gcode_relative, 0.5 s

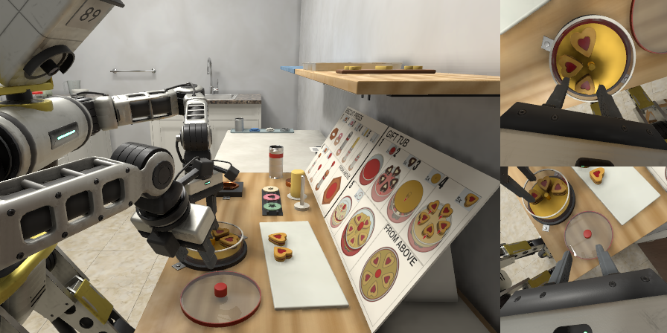R 367 -175 120, 23 45 -86, 89 -45 0, 45. L 360 67 58, 2 -2 -100, -64 -77 0, 52. Base. Camera 424 -673 424, 6 95 -29, 100 -7 0

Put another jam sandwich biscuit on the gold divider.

T2 G91 G1 X119.4 Y-4.8 Z2.5 A-11.9 B-14.3 C15.7 S52.0
